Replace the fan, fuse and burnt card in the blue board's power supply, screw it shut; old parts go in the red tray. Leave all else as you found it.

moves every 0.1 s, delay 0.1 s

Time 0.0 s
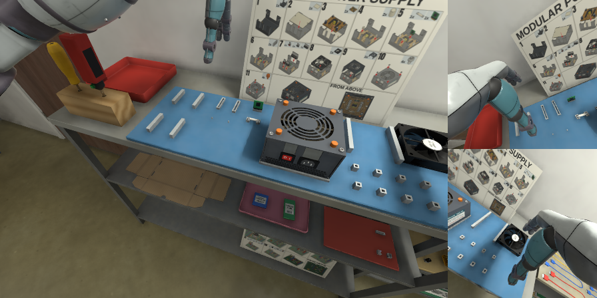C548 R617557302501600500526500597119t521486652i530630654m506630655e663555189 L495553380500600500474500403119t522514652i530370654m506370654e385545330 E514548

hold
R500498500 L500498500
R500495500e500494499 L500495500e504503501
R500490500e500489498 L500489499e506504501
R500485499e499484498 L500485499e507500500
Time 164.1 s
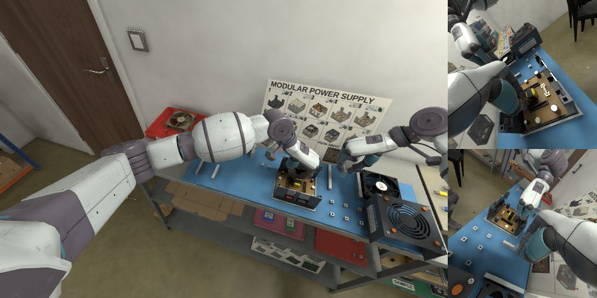C548 R611646351500600500406500534000t522545653i524575654m509556578e652596236 L569660352507600505404506528000t523452650i526437650m509445580e432614333 E514548

L495500503495500487500i498492504
L495500503496500486500i499494504
L495501503496500486500
L495500503496499488500i500500502
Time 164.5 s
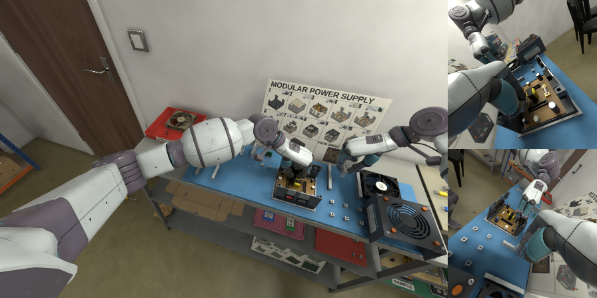C548 R611646351500600500406500534000t522545653i524575654m509556578e653596236 L567659353527596498408526527002t521462653i525432654m509446593e424622326 E514548

L498498502i500503501
L500498502499500497500t500494499i500505498m500500499
Lt501482496i502515494m500500497
Lt503473492i504523489m500501496
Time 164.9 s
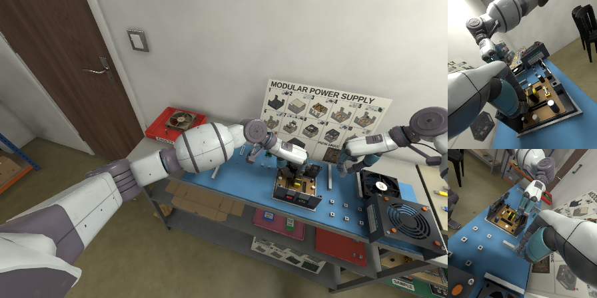C548 R611646351500600501406500534000t522545653i524575654m509556578e653596236 L567658353535593495410535526000t521459652i525436654m509446593e422624324 E514548

Lt503477492i504521490m500500496
Lt502486495i502514494m500500496
L500500500t502485495i501511494m500500496
L500496500t501502502i499490502m500500503
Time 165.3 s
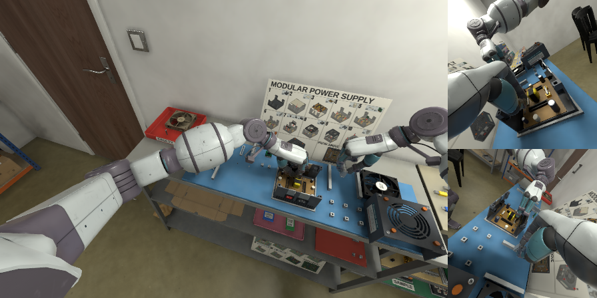C548 R611646351500600500406500534000t522545653i524575654m509556578e653596236 L567658353535593494410535526000t521453651i526439653m509446587e422624323 E514548

L500491499t501503502m500500506
L500489499t500507502i498488502
L500490499500500501500t500509501i498488501
L502493499502500505500t500510500i498487500
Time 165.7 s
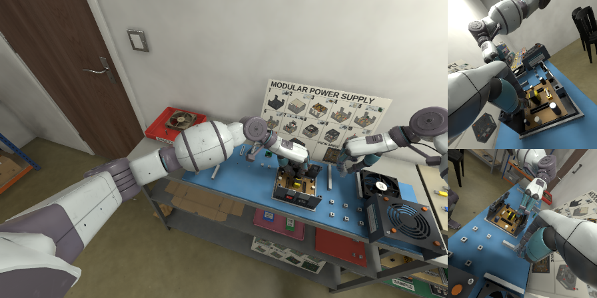C548 R611646351500600500406500534000t522545653i524575654m509556578e653596236 L566655353535593495410535526000t521457653i524427655m509446592e422623324 E514548

L504495499503500510500t501511500i499489500
L507497498505500513500t500509500i499492500
L508497498505500515500
L507498498505500515500i500499500
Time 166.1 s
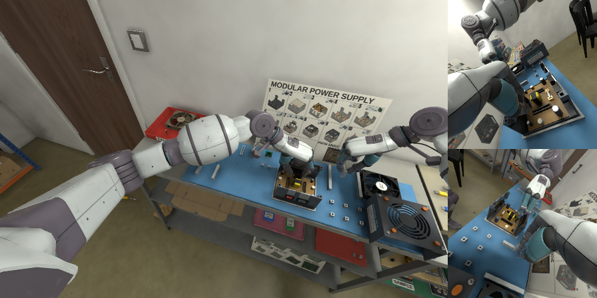C548 R611646351500600500406500534000t522545653i524575654m509556578e653596236 L568654352522598500406521527018t521469653i523414655m509446593e427616331 E514548

L505498499505500513500
L504498498504500510500
L503498499503500508500
hold
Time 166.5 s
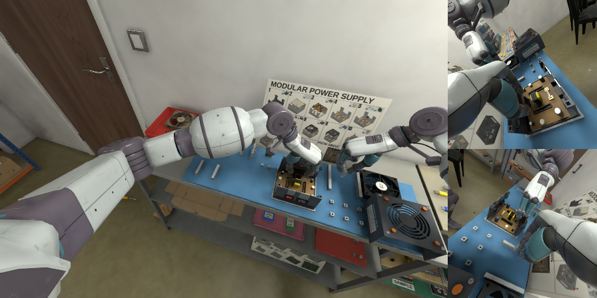C548 R611646351500600500406500534000t522545653i524575654m509556578e652596236 L569653352507600505404505528020t521470654i523414655m509446593e433612335 E514548

hold
L500500500
hold
hold
L501506500
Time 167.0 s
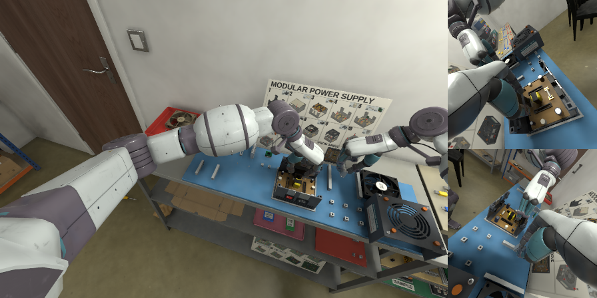C548 R611646351500600500406500534000t522545653i524575654m509556578e653596236 L569653352503600507404501528020t521470654i523414655m509446593e435610336 E514548

L501512500
L501516500
L500515501
L500511501
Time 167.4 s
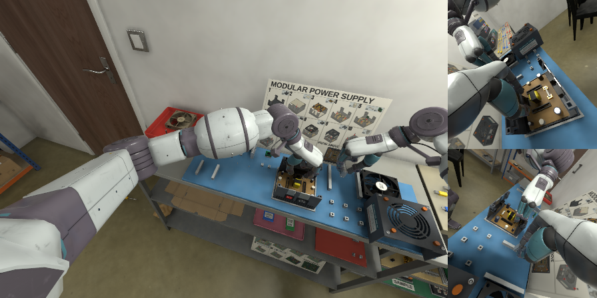C548 R611646351500600500406500534000t522545653i524575654m509556578e652596236 L570657352503600506404501528020t521470654i523414655m509446593e435612334 E514548

hold
hold
Lt500497500i500502500
Lt500494500i500505500
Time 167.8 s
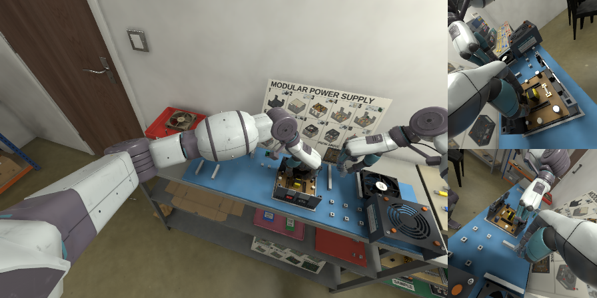C548 R611646351500600500406500534000t522545653i524575654m509556578e653596236 L570659352503600507404501528019t521470654i523414655m509446593e435613334 E514548

Lt500494500i500506500
Lt500494500i500506500
Lt500495500i500503500
Lt500498499i500503499
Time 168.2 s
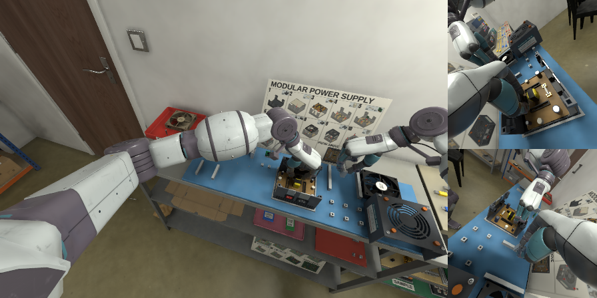C548 R611646351500600500406500534000t522545653i524575654m509556578e652596236 L570659352503600507404501528011t521464654i523419656m509446593e435613334 E514548

Lt500496498i501506498m500500497
Lm500501496
Lt500494499i501506499
Lm500500496
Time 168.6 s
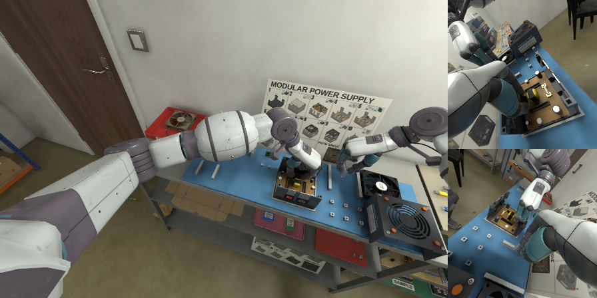C548 R611646351500600500406500534000t522545653i524575654m509556578e652596236 L570659352503600507404501528011t521465653i523420655m509446589e435613334 E514548

hold
Lt500495499m500500497
Lt500498500i500502500m500501500
Lt500501500i500500499m500500502
Li500499500
Lt500501500m500500502
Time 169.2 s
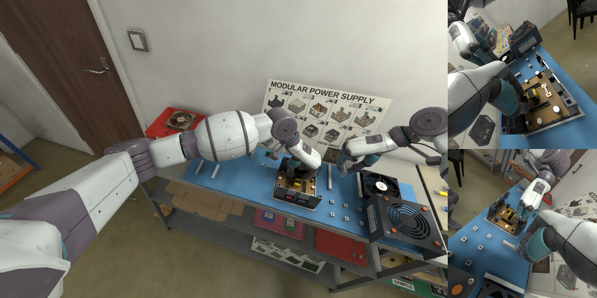C548 R611646351500600500406500534000t522545653i524575654m509556578e652596236 L570659352503600507404501528012t521465654i523419655m509447587e435613334 E514548

Lt500501500i500499500
Lt500503500i500498500
Lt500504500i499497500
Li499497500
Lm500499502
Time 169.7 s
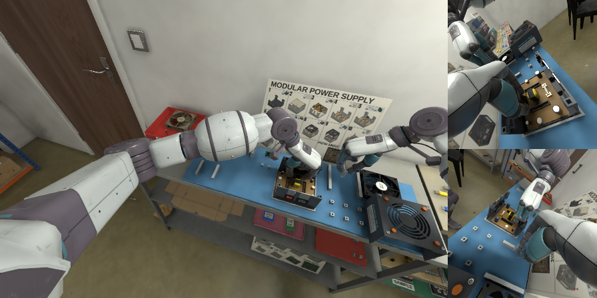C548 R611646351500600500406500534000t522545653i524575654m509556578e652596236 L570659352503600507404501528018t521469654i522415655m509447589e435613334 E514548

Lm500500503
hold
Lm499499502
L500500501
L500500502t500498500i500503500m500499501
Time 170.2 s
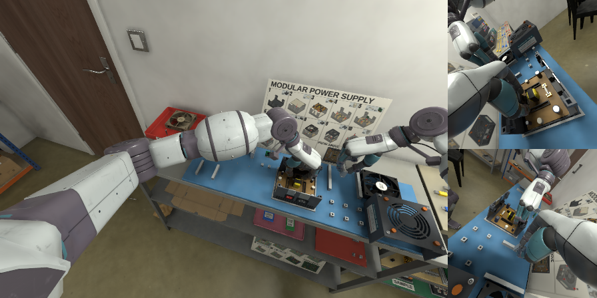C548 R611646351500600500406500534000t522545653i524575654m509556578e653596236 L570659352503600507404501528019t521469654i522414655m508446592e435613334 E514548

Lt501494500i501506500
Lt500494500i501507500m500500501
Lt500495500i501507500
Lt500499499i500503499
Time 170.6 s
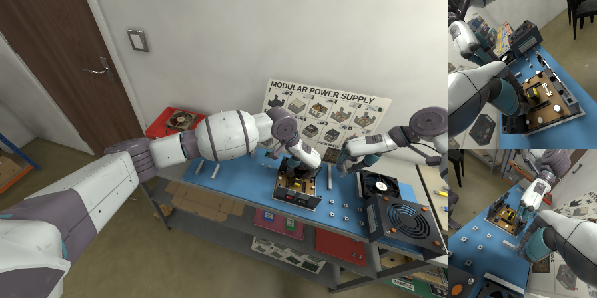C548 R611646351500600500406500534000t522545653i524575654m509556578e652596236 L570659353503600507404501528012t521465654i523419656m509446593e435613334 E514548

Lt501495498i501506498m500500498
Lm500501496
hold
Lm500500496
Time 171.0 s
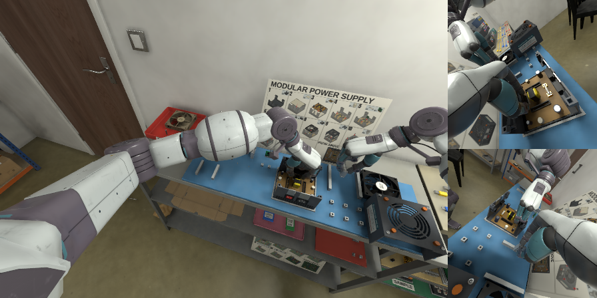C548 R611646351500600500406500534000t522545653i524575654m509556578e652596236 L570659353503600507404501528011t522465653i523420655m509446590e435613334 E514548

L500500500t500495499m500500496
Lm500500496
Lt500494499i500506499m500500497
Lt501486497i502513496m500499498
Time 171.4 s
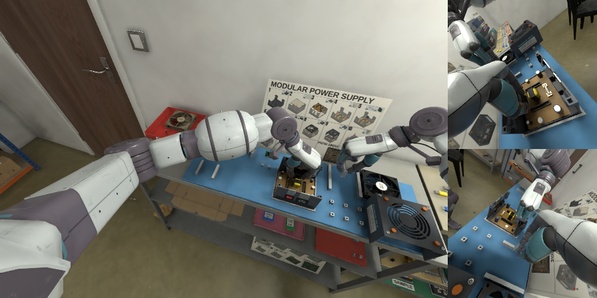C548 R611646351500600500406500534000t522545653i524575654m509556578e652596236 L570659353503600507404501528011t522465653i523420655m509446585e435613334 E514548

Lt502478494i504522493m500499498
Lt502475492i504526491m500499497
Lm500500497
Li504525491m500500497
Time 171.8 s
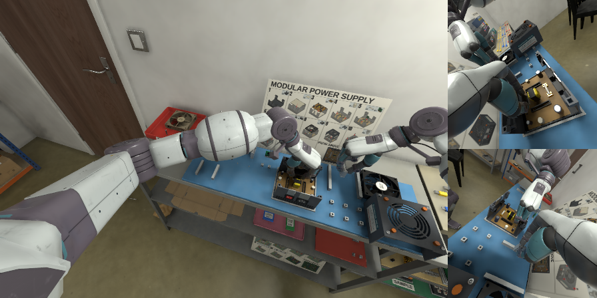C548 R611646351500600500406500534000t522545653i524575654m509556578e652596236 L570660353503600507404501528009t522463653i523422655m509445582e435613334 E514548

Lm500499497
L500500499500501501500t502476492
hold
hold
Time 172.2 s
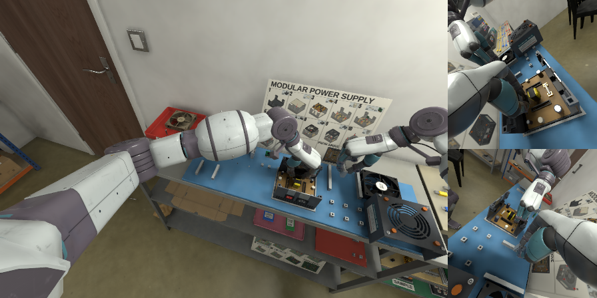C548 R611646351500600500406500534000t522545653i524575654m509556578e653596236 L570660353502600507404500528009t522462653i523422655m509444579e436613334 E514548

Lt501480494i503521493
Lt500492498i501509498
Lt500501500i500499500
hold
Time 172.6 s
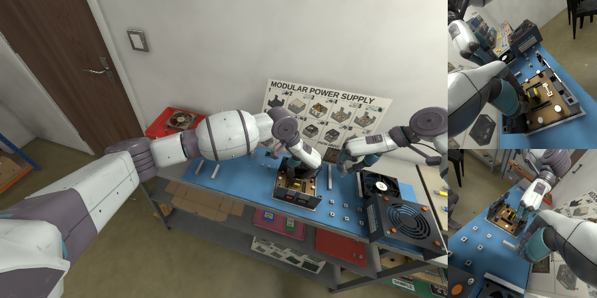C548 R611646351500600500406500534000t522545653i524575654m509556578e652596236 L570659353502600507404500528010t523463653i523421655m509444579e436613334 E514548

L500500500t500501500
Li500500499
Lt500502500i500499500
Li500498500
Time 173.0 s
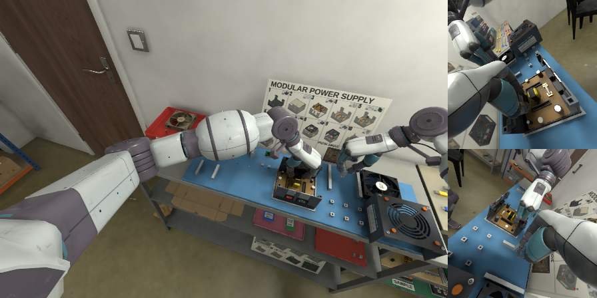C548 R611646351500600500406500534000t522545653i524575654m509556578e652596236 L570659353502600507404500529013t523465653i523419654m509444579e436613334 E514548

Lt500502500
L500500500500501500500
L500501499500502500500t499500500i500501500m500502514
Lt499496500i501504500
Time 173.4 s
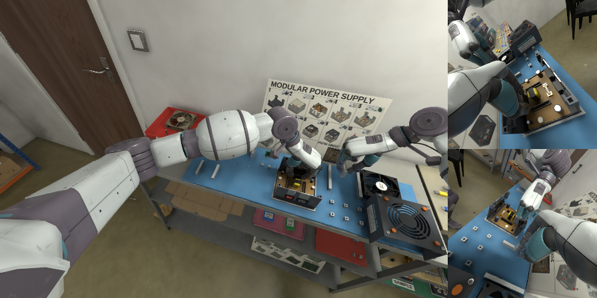C548 R611646351500600500406500534000t522545653i524575654m509556578e653596236 L570660353502600507405500530014t523467653i523418655m509445582e436612335 E514548

Li500504500
Lt499496500i499500500
Lt500499500i500502500
Lt500496499i501506499m500500497
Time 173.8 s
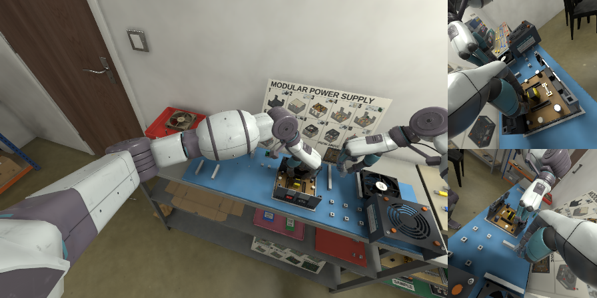C548 R611646351500600500406500534000t522545653i524575654m509556578e653596236 L570660353502600507405500530011t521464653i523418655m509446593e436612335 E514548

Li501507498m500501496
Lt501494499i501508498m500500496
Lm500500496
Lt501493499m500500496
